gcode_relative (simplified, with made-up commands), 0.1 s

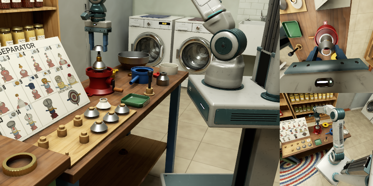R 555 -213 203, -1 0 -100, 88 -47 -1, 57. Base. Camera 452 1053 451, -7 -94 -34, -100 6 3

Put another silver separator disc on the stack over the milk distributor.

G91 G1 X-0.3 Y0.3 Z-9.0 A0.0 B0.0 C0.0 S53.5
